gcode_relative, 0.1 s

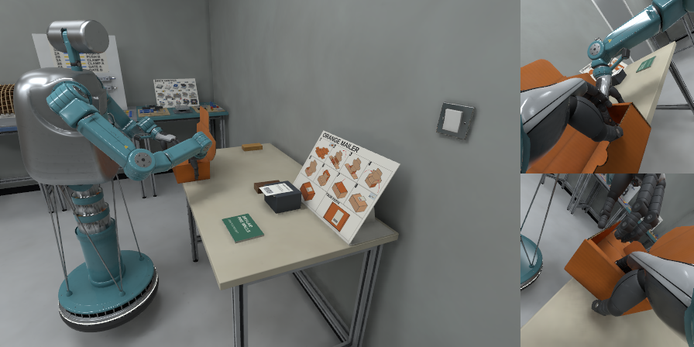R 475 -95 816, -1 6 -100, -8 100 6, 45, tips 15 17 124, 22 77 125, 4 77 125. L 402 -43 892, 25 -36 -90, -70 58 -43, 44, tips 15 -17 125, 21 -76 126, 4 -76 125. Base. Camera 309 -1383 1366, 33 86 -40, 93 -36 1

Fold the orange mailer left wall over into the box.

T1 G91 G1 X0.0 Y0.0 Z4.9 A0.0 B0.0 C0.0 S44.5
T2 G91 G1 X1.4 Y6.6 Z0.8 A-1.2 B1.0 C1.0 S44.5
